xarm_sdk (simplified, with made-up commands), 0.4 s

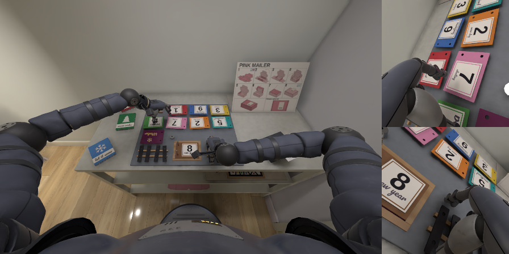R 415 -97 37, 1 0 -100, 100 5 1, 96, tips 15 -8 124, 23 102 125, 6 103 125, -10 40 67, -21 39 59. L 600 159 90, 1 -1 -100, -71 71 -1, 94, tips 15 8 124, 23 -99 126, 6 -102 125, -10 -40 66, -21 -39 60. Base. Head 0 52. Camera 125 0 615, 61 0 -79, 0 -100 0
right.set_servo_cartesian([415.1, -97.5, 36.5, 179.5, 0.0, 93.1])
right.set_gripper_position(846)
right.move_thumb(15.0, -8.2, 124.2)
right.move_index(23.2, 102.1, 125.4)
right.move_middle(5.9, 102.7, 125.3)
right.move_ring(-9.8, 40.2, 66.5)
right.move_little(-21.5, 39.3, 59.3)
left.set_servo_cartesian([599.6, 158.7, 89.7, -179.2, 0.2, -135.0])
left.set_gripper_position(830)
left.move_thumb(15.3, 8.0, 124.0)
left.move_index(23.4, -99.2, 126.4)
left.move_middle(5.9, -102.2, 125.3)
left.move_ring(-9.6, -40.0, 66.3)
left.move_little(-21.0, -39.1, 59.5)
base.move(0.0, 0.0, 0.0)
head.move(-0.1, 52.1)

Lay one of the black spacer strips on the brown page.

right.set_servo_cartesian([414.5, -96.5, 25.8, 179.4, -0.1, 93.2])
right.set_gripper_position(842)
right.move_thumb(15.1, -7.8, 124.0)
right.move_index(23.2, 101.6, 125.3)
right.move_middle(5.9, 103.3, 125.3)
right.move_ring(-9.8, 41.0, 66.1)
right.move_little(-21.3, 39.4, 59.2)
left.set_gripper_position(832)
left.move_thumb(15.3, 8.1, 124.0)
left.move_index(23.9, -102.0, 125.3)
left.move_middle(5.8, -102.4, 125.3)
left.move_ring(-9.6, -40.0, 66.4)
left.move_little(-20.8, -39.0, 59.5)
head.move(0.0, 52.0)
